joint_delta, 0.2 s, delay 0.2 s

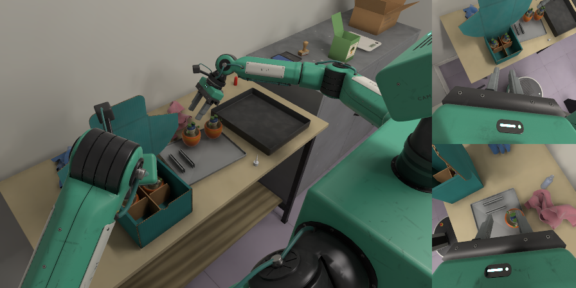R joints 76 33 -80 67 -76 62 -47, 764 -145 188, 15 56 -82, 96 -28 -1, 52. L joints 48 67 -8 138 -85 98 26, 430 296 433, 48 -33 -82, -56 -83 1, 22. Torso joints 696. Base. Camera 31 467 906, 52 -52 -68, -68 -74 4

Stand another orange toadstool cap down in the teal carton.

R482468515398528530377503 L500501501501501500501500 B500500500
